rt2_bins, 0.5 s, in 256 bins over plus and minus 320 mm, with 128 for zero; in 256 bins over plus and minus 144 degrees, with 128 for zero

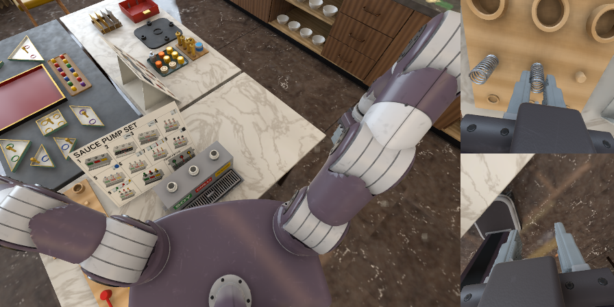R 331 -455 1070, -1 0 -100, 1 -100 0, 48. L 284 626 842, -1 0 -100, 53 -85 0, 22. Base. Camera 5 -9 1695, 46 -7 -89, -15 -99 0

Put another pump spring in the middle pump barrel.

0 128 128 128 128 128 128 123 131 110 150 128 128 128 207 128 128 128
